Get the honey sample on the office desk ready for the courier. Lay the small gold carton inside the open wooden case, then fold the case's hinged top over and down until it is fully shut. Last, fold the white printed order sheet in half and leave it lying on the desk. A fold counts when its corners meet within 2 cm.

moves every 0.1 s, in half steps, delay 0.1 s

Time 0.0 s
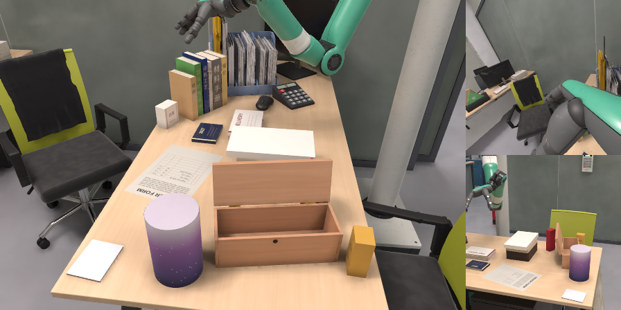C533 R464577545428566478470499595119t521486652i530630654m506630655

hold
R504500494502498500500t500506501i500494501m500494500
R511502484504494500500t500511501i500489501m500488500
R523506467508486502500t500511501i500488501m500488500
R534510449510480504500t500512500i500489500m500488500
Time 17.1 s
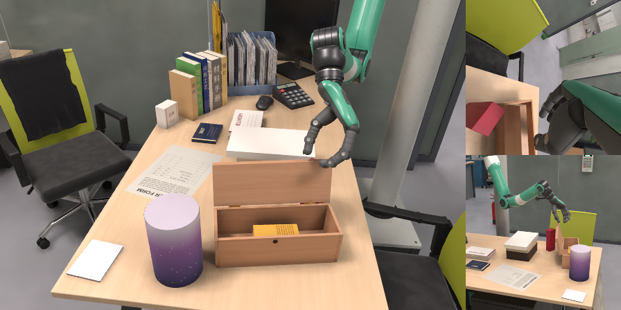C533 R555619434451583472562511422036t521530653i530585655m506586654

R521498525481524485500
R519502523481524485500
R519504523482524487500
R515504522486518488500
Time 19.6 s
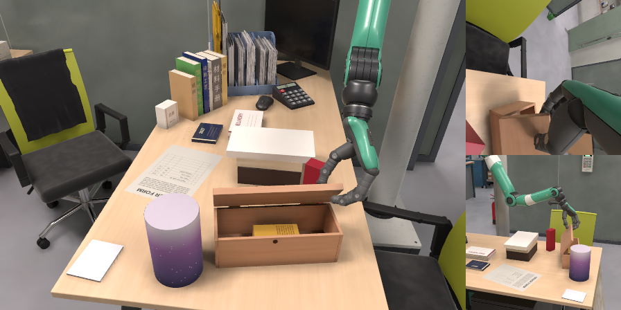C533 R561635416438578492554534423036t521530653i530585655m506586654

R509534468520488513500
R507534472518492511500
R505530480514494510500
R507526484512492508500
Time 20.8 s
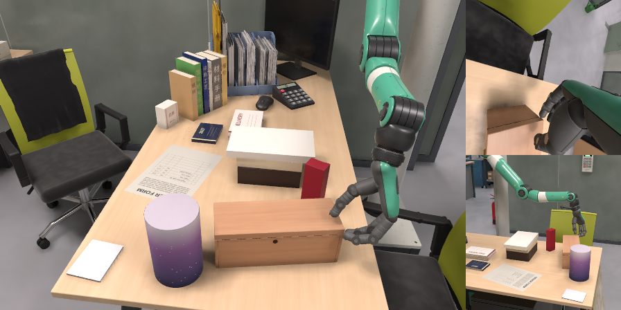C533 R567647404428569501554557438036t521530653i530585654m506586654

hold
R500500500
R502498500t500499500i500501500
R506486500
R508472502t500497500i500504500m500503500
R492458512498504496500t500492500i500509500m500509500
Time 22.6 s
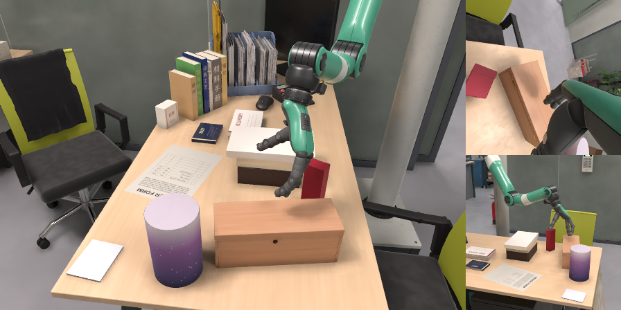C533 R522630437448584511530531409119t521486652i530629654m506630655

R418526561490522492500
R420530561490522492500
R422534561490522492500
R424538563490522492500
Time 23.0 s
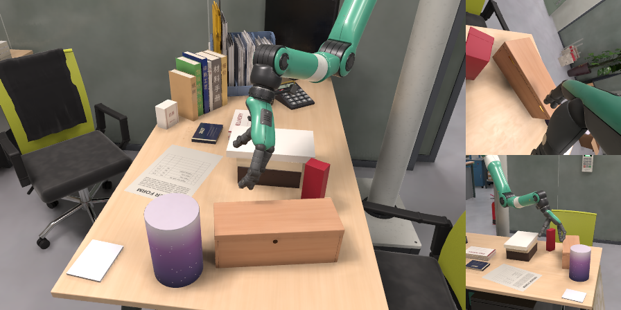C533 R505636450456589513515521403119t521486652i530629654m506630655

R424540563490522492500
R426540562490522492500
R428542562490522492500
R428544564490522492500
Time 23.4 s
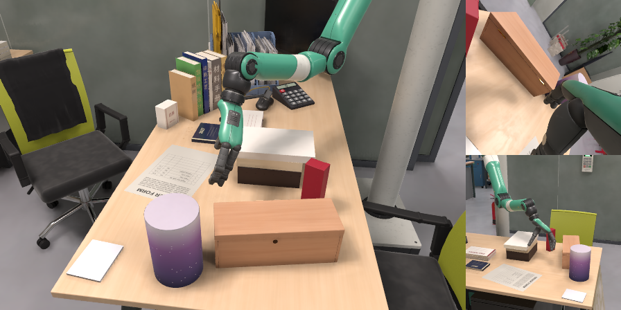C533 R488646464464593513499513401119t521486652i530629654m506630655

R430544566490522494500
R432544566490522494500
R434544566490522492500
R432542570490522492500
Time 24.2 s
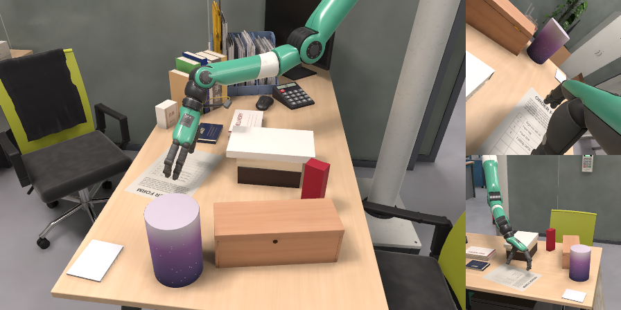C533 R460665493480598507467500406119t521486652i530629654m506630655

R477512527496508498500
R490506512498504500500
R498500504500502500500
hold
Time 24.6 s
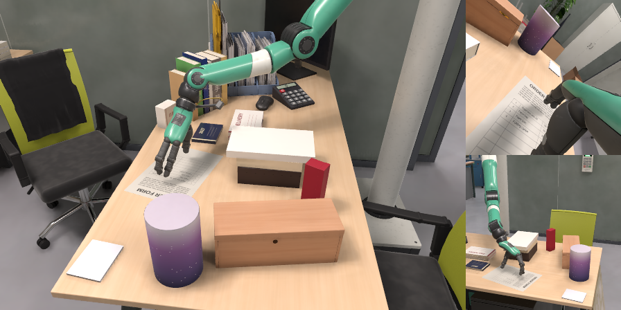C533 R455667498482598505462498407119t521486652i530629654m506630655

hold
Ri500501500
Rt500496499i500506498m500502499
R500500500t500486494i500520490m500511494
Rt500478487i500524484m500518488
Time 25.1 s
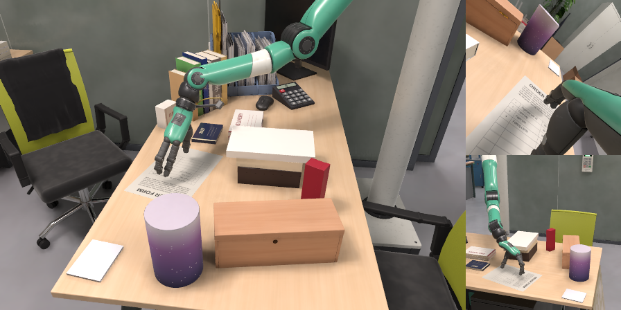C533 R455667498482598506462498408119t521484651i530631653m506631654

Rt499476482i500523482m500527480
Rt500483485i500515485m500517485
Rt500491490i500509490m500510490
Rm500504495
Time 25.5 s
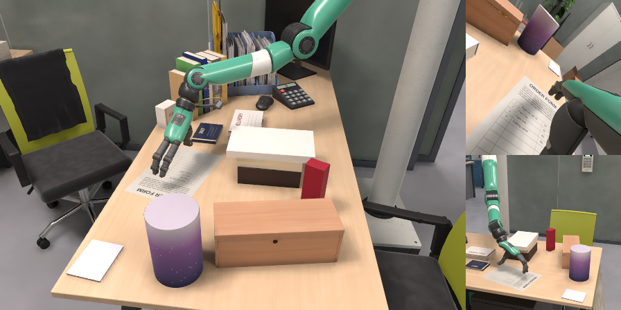C533 R455667498482598506462498408119t521458633i530658634m505657635

hold
Rt500503502i500495504m500497503
R500504500t500507507i500489509m500491509
R500508500t500512511i500487511m500489511
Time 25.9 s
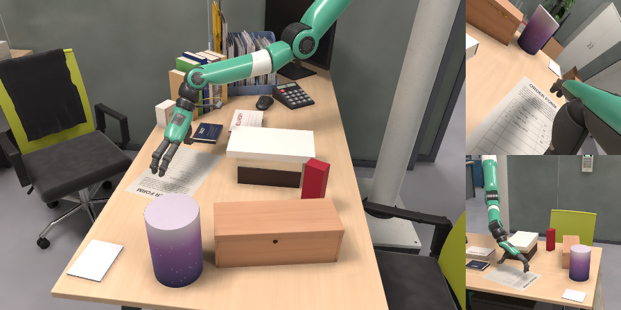C533 R455667498482598506462498408119t521457631i530657633m505658634

R500510500t500511509i500488510m500488510
R500508500t500511508i500489509m500487510
R500508500502500500500t500508505i500490507m500489507
R500508500i500495504m500495504
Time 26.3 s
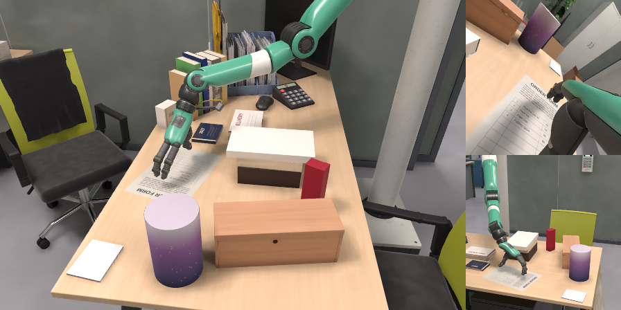C533 R455669498482598506462498408119t521471643i530642646m506642648

R502510500t500503502i500497502m500497502
R502510500t500502501
R500508500t500501501i500498500
R500508500t500500498i500495501m500497500
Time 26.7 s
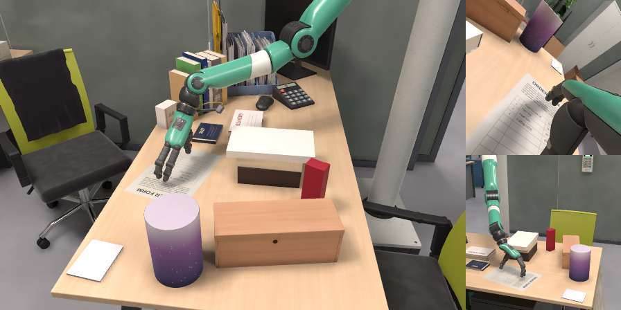C533 R456671498482598507462499407119t521477647i530638649m506638651

R500508502502500500500t500497498i500501500m500500499
R500508500t500502501i500503499m500501500
R500508500t500510504i500499500m500499500
R500510500t500518505i500492502m500495501
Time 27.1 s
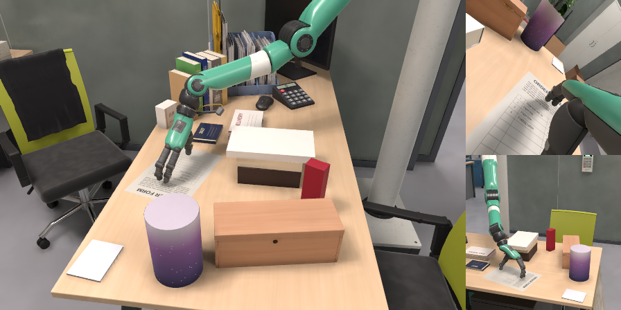C533 R456673498482598507462500407119t521477646i530638649m506638650

R500512500t500517505i500490503m500494501
R500514500t500494499i500503500m500503500
R500516500t500488497i500507498
R502514500498500498500
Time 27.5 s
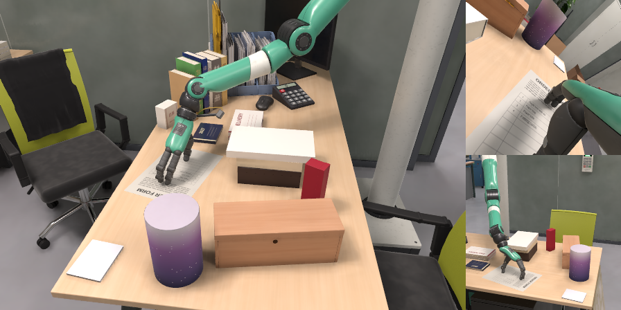C533 R456676498482598507462500407119t521487650i530633651m506635651

R512510498498500492500t500495498i500503498
R522508493496500488500t501496499i501504499
R528508491495500484500
R528506491495500484500t502501501i501500501m500497501
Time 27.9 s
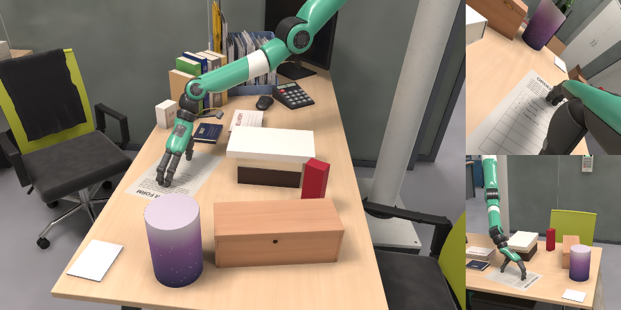C533 R458677496487599504462499408119t520478647i529638649m505638650

R520508497t501505502i500496502m501497501
R512508504t500514504i500490503m501493502
R510506508500500496500t501523505i500485504m501490502
R510506508t501524505i500485504m501490502
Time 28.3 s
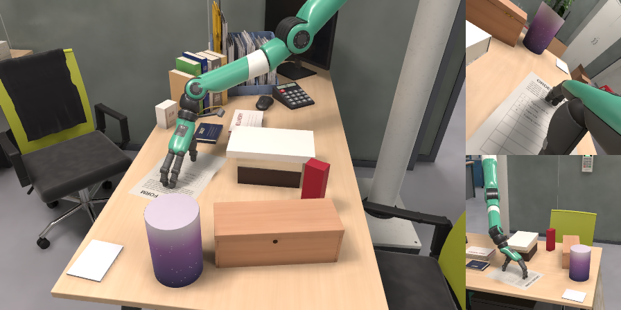C533 R461676496492600503462499408119t520483649i530634651m505636651

R508508508
R506510506t502518505i500489504m500494503
R506510506t502518505i500488505m500492503
R508510506i500488504
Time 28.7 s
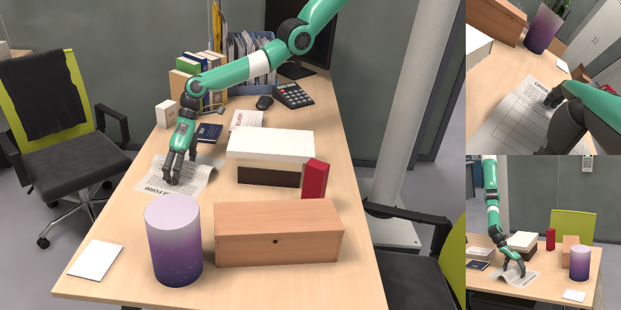C533 R461675497493600503461500408106t520498654i530623654m506626654

R508514508t501514503m500495501
R508516508t501512501i500489501m500494500
R508516506t501503500i500496500m500497500
Rt501497499i500501499m500500499
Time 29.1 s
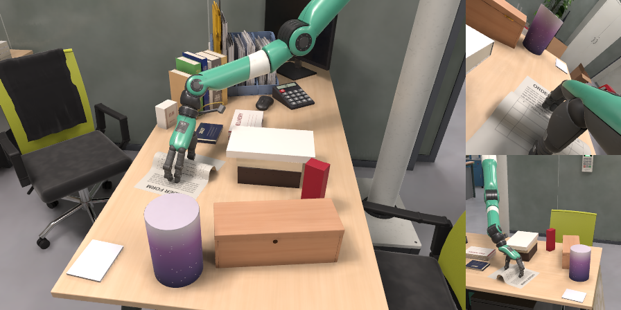C533 R462675498493600503461500408088t520508656i529614657m506618655

Rt501494499i500503499
Rt501493499i500504499
Rt501492499i500504499m500501500
Rt501493498i501504499m500501500
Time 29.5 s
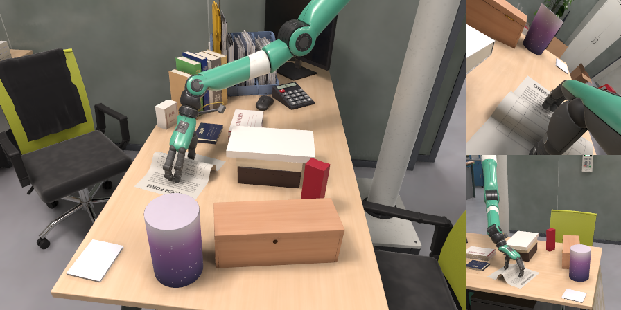C533 R462675498493600503462500408093t520504655i529616656m506619654

Rt501494499m500502500
hold
Rt501497499m500501500
hold
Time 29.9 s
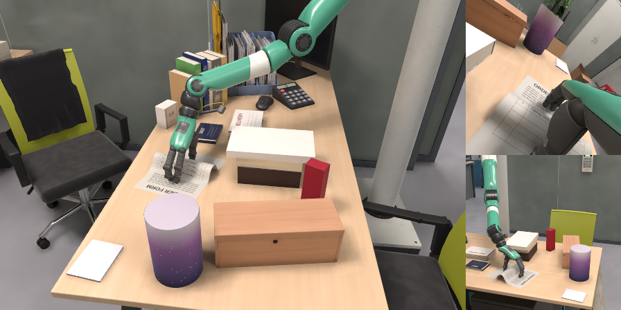C533 R462675498493600503461500408101t520499654i530619655m506620655

Rt502498499
Rm500499500
hold
R508512504
R508510506
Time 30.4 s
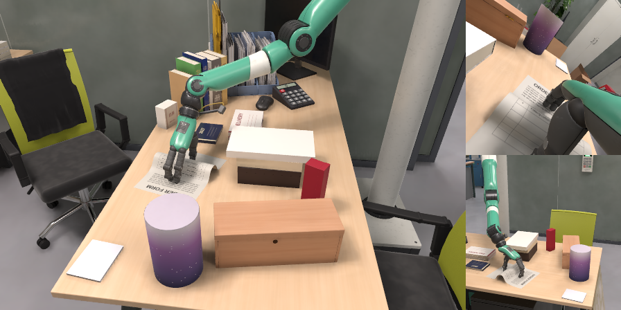C533 R462675498493600502462499408102t520498653i530619655m506620654

R508510508i500499500
R508510508t501502500i500499500m500498500
R508510510t501503500m500499500
R508508510t501512501i500493501m500495500
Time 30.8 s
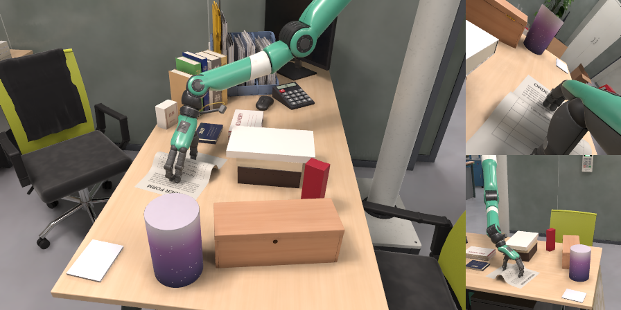C533 R462675499493600502462499408101t520499653i530621655m506620654

R508508508t502521501i500486502m500492500
R506508508t502525500i500483501m500490500
R506510508t502523500i500484501m500492500
R506510508t502518498i500486499m500492499
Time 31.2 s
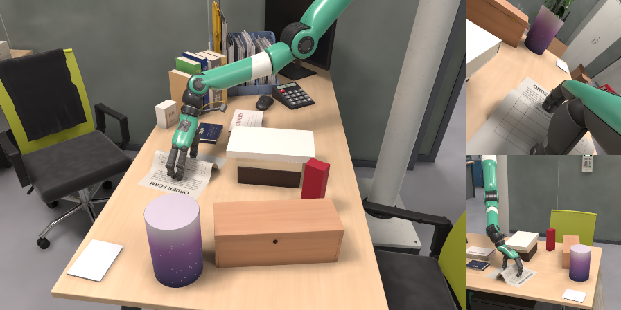C533 R463675501493600502462500408073t521517654i529609656m506611654

R508512508t501513498i500487499m500491500
R506510508t501505499i500491499m500492500
R506510510t500497500i500496499m500497500
R506508510t500491501m500498500
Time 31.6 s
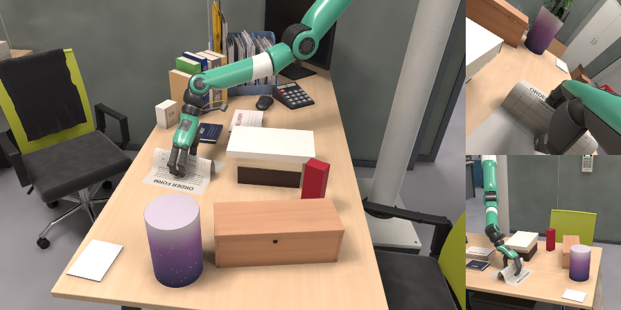C533 R464675502493600501462499408050t522530652i529600655m506601654

R506508508t499483501i501504500m500503500
R506506508t499488501i501499500m500498500
R506506508t499486500i501502500m500501500
R506506506t500493500i500498500m500497500
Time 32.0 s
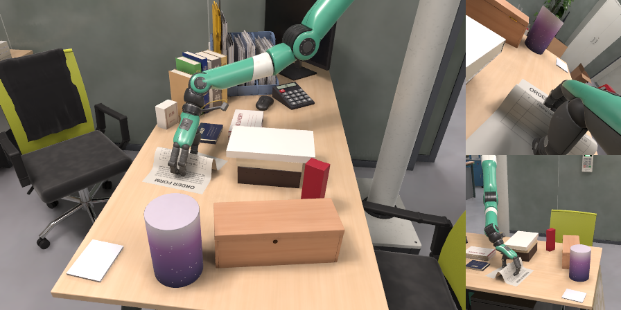C533 R464675503493600502461499408062t521518653i530601655m506601654

R506506506i500497500
R506504508t501505500i500497500m500499500
R506504508t501515499i500493500m500498500
R504504508t502523498i500488499m500496499
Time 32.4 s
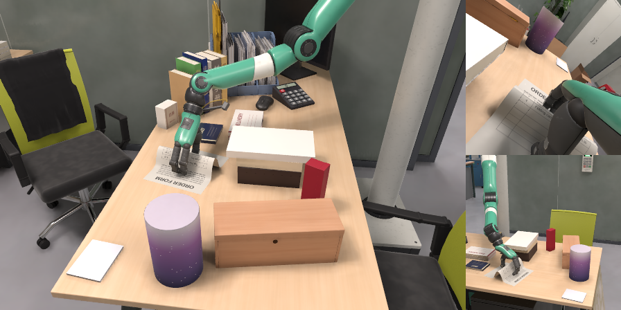C533 R465675504493600502462499408064t521515653i530600654m506599654

R504502506t502525496i500485498m500493499
R504502506t501520496i500485498m500491499
R502494504t500513497i500489498m500491499
R500486502t500506499i500493499m500492499
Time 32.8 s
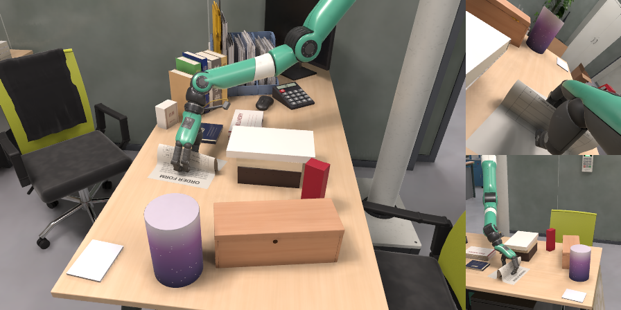C533 R466675505494600502462500408024t523543649i530584653m506591653

R500482500t500501501i500497500m500495500
R500484500t499497502i500500501
R500484500t499495502i500501501m500499501
R500484500t499495502i500501501m500499501
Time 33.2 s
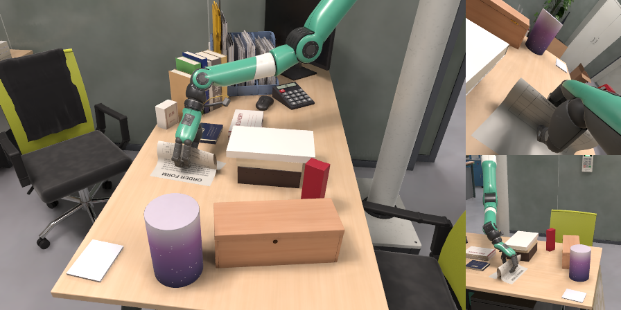C533 R466672506493600502462500408018t522544650i530580653m506584653

R500490500t499495502i500502501
Rt500496502
Rt500497501
hold
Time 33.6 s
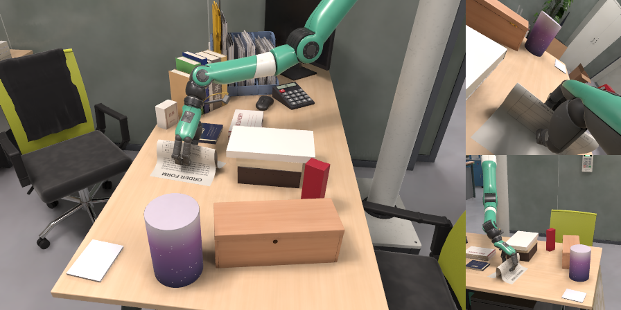C533 R466670506494600502462500408024t522538653i530582654m506584654

Rt500499500
R500498500m500499500
R500486498502500500500t501507498i500495499m500497499
R500472498t501516496i500490498m500494499
R498464496504500498500t502521493i500487496m500493498
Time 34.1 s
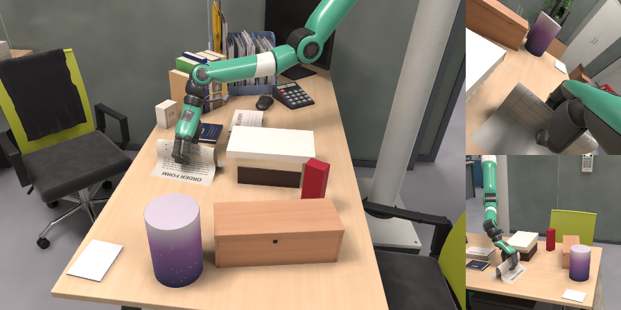C533 R465667505493600503462501408015t522544651i530577653m506581653

R498458496506500498500i500490497m500494499
R498454496506500498500t501510497i500493498m500495499
R500456496506500496500
R500458500508498496500t501509497i499493498m500497499
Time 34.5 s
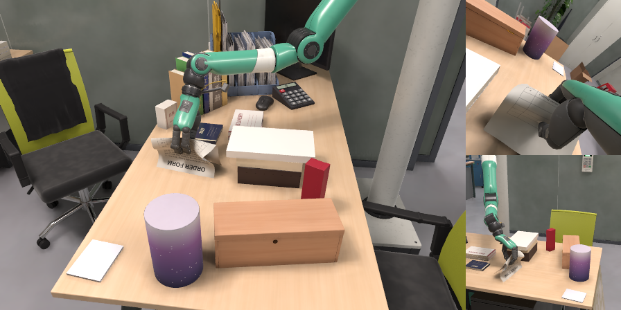C533 R465657505495600508462505408000t523553649i530572652m506575652

R500462508512498496500t501510497i499491498m500496499
R503472522520498491500m500496499
R507482534526496489500t501511496i500490497m500496499
R511490540532496487500t502512496i500489497m500497500
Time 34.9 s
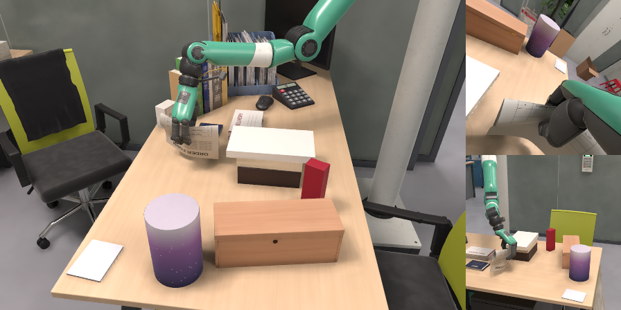C533 R466651510500598521464520409000t522554649i529572653m506571651

R513492544534496487500
R513494544534496485500t502513495i500488496m500498500
R511492544534496485500t502514495i500487496m500497500
R511494544536496487500
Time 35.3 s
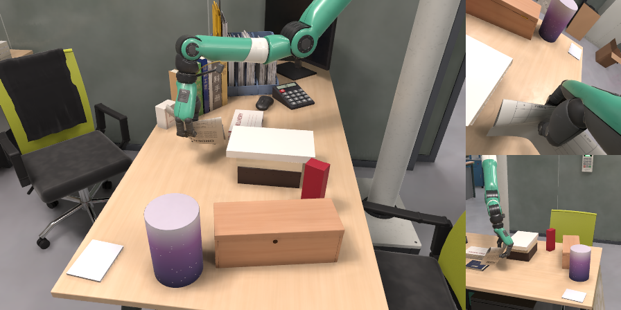C533 R469649520509589545470545416000t523554650i530572653m506569652

R511494544534496487500m500497499
R509496534526496489500t501516494i499486495m500497499
R507496524518496493500
R504498512510498496500m500497499
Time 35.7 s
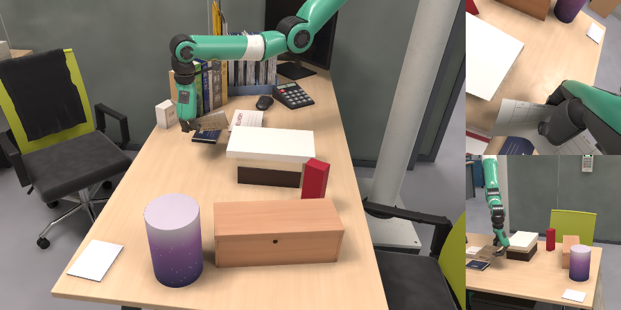C533 R472648529513578561477563426000t522554651i529572654m506568652

Ri500485495
hold
Rt502516493
Ri499485494m501497499
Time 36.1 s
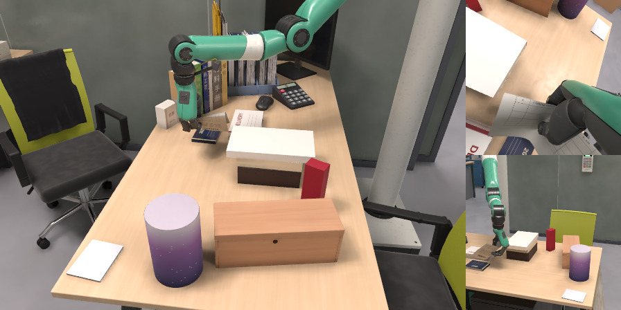C533 R472648529514577563477564427000t523554651i530572654m506567652

Rt501517493
hold
Rm500497499
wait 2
R500506498i500484494
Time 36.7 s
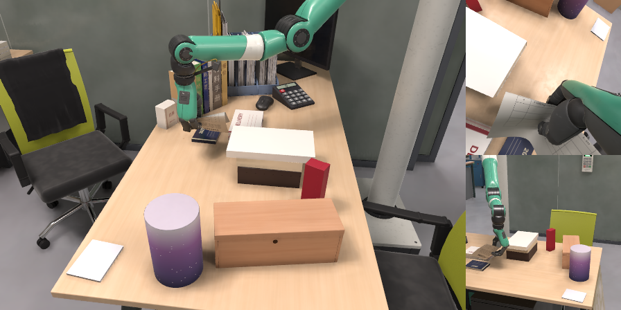C533 R472648529514577563477564427000t522554651i529572654m506567652

R498516492
R496528486498500502500
R493536482496500502500
R493542480
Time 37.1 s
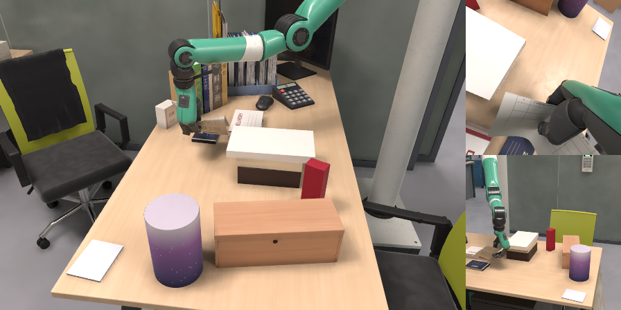C533 R471652527514577562477563426000t523554651i530572654m506567652

R491546478496500502500
R491542470488500504500t501514494i499487495m500498499
R487534458476500509500t500503499i500494498m500502501
R485528454472500509500t499491502i500501500m500506502
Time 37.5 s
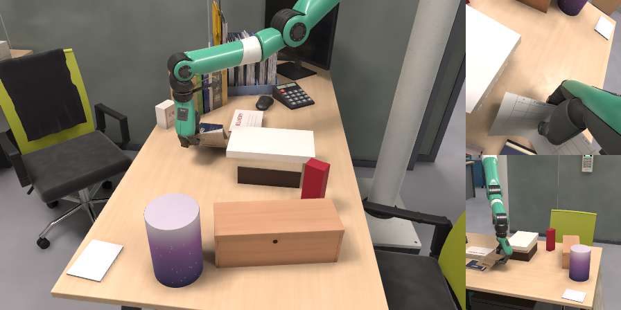C533 R469662521513581557476558423000t523553651i529572654m506567652

R487524460472500509500t499488502i500503500m500507502
R489518468476500509500t499487502m500507501
R491514474480500507500t499493501m500503501
R493508482486500504500t500498500m500501500
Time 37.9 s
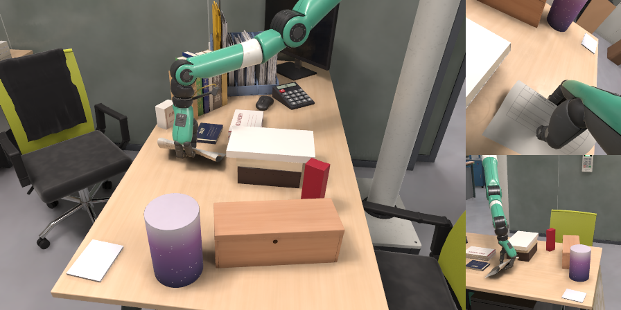C533 R466667512508591541473542413013t521541653i530574654m506575654

hold
hold
R500500500
hold
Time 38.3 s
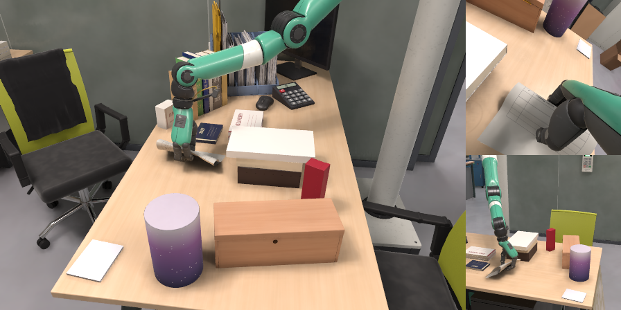C533 R466668510506592537472538412014t521541653i530575654m506575654

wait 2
R498504494494500502500t500498500i500502500m500502500
R496510486490500504500t500497500i500504500m500504500
R495510484488500504500t500496500i500505500m500505500
R495508484486500504500i500503500m500503500
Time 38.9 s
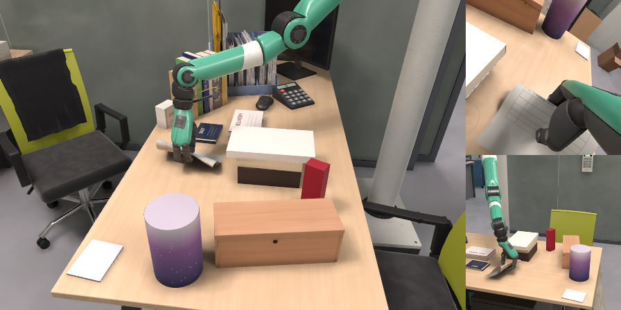C533 R465669508505594533471533410019t521538653i530578654m506578654

R494508486488500504500t500496500i500504500m500504500
R496510486488500504500
R496506486486500504500t500495500i500505500m500505500
R496506488488500504500t500497500i500502500m500502500
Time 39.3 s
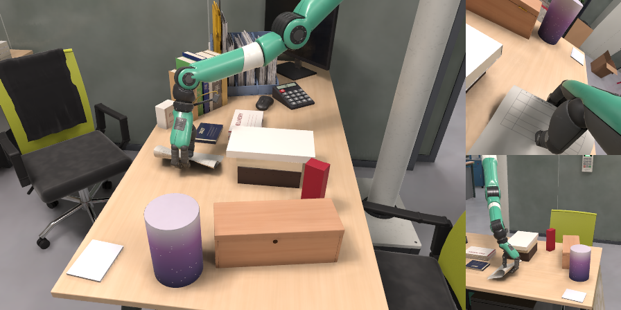C533 R464671504502597524470523407028t521534653i530582654m506582654

R496506488488500504500t500495500i500505500m500505500
R496506490488500504500t500497500i500502500m500502500
R498504492488500504500t500494500i500506500m500506500
R498504492486500504500t501497500i500502500m500502500
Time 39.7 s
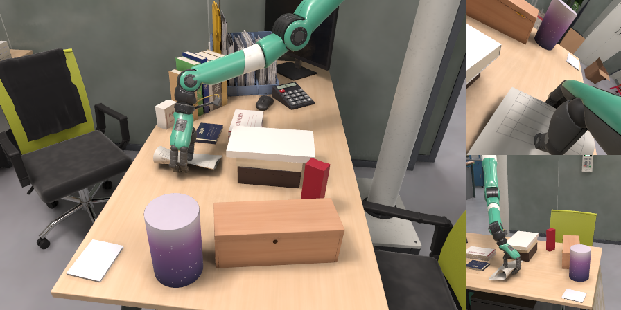C533 R463673502499599515470514406037t521529653i530587654m506587654

R498504492486500502500t501494500i500506500m500506500
R496502492488500504500t500497500i500502500m500502500
R498500492488500504500t500494500i500506500m500506500
R500502496488500504500t500498500i500502500m500502500
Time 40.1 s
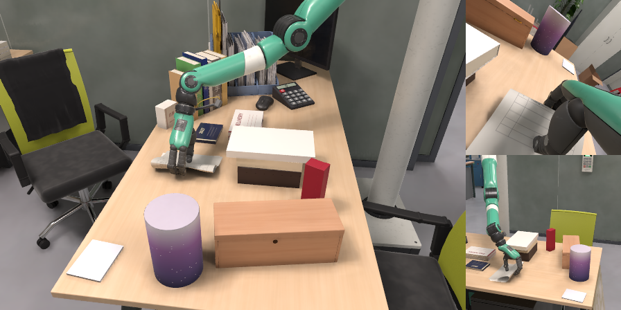C533 R462673499496600506470504405047t521524653i530592654m506592654

R498500496488500504500t500494500i500506500m500506500
R500502498488500502500
R500500498492500502500
hold
